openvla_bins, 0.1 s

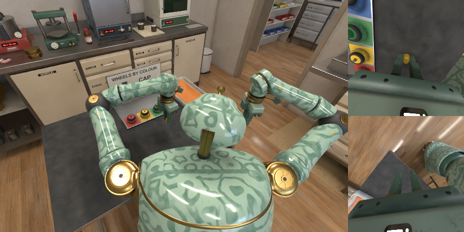R 333 19 811, -2 73 69, 2 69 -73, 22. L -32 14 871, -2 73 68, 54 58 -61, 19. Base. Camera 691, 2 -73 -68

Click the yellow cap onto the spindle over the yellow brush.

128 128 128 128 128 128 51 116 122 134 128 128 128 0 128 128 128
